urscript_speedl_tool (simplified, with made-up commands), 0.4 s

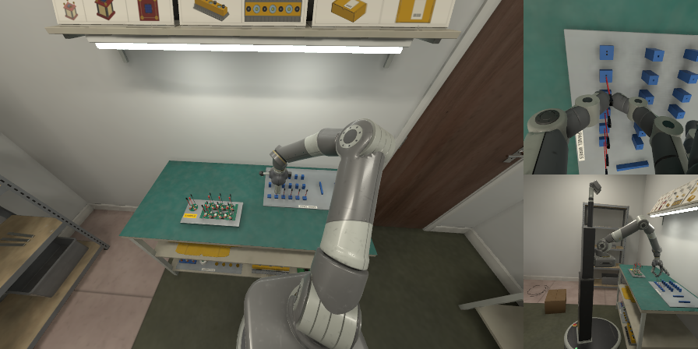R 91 781 657, 2 99 17, 8 -17 98, 0, tips 0 -13 175, 30 112 167, 0 10 178, -30 112 167. Base. Head -7 46. Camera 896, 0 72 70, 100 0 0

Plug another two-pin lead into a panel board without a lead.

speedl(in_tool([0.019, 0.020, -0.145, 0.01, 0.00, 0.00]), a=5)
rq_move(255)
set_thumb([0.000, 0.000, 0.000])
set_index([0.000, -0.024, 0.014])
set_middle([0.000, 0.000, 0.000])
set_ring([0.000, -0.025, 0.014])
set_base([0.000, 0.000, 0.000])
set_head([0.00, 0.00])
